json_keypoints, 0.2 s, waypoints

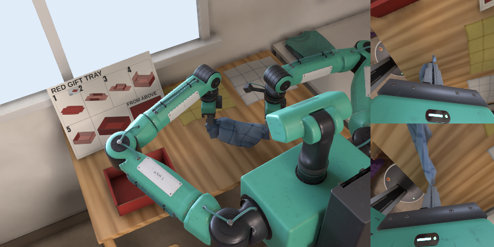R 405 -147 909, 6 9 -99, 79 -61 -1, 1. L 535 13 908, 0 0 -100, 80 -60 0, 2. Base. Camera -402 554 2040, 63 -29 -72, -51 -86 -9
{"right": {"points": [398.2, -157.6, 1028.1, 396.7, -140.5, 908.9, 413.6, -153.6, 908.7]}, "left": {"points": [534.6, 13.8, 1027.6, 543.7, 6.6, 907.7, 525.7, 20.1, 907.6]}, "base": [0.0, 0.0, 0.000]}

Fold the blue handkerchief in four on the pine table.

{"right": {"points": [393.8, -154.2, 1039.2, 395.0, -137.5, 920.0, 409.0, -151.8, 919.8]}, "left": {"points": [552.6, -1.4, 1038.7, 560.6, -9.9, 918.8, 545.8, 4.8, 918.6]}}
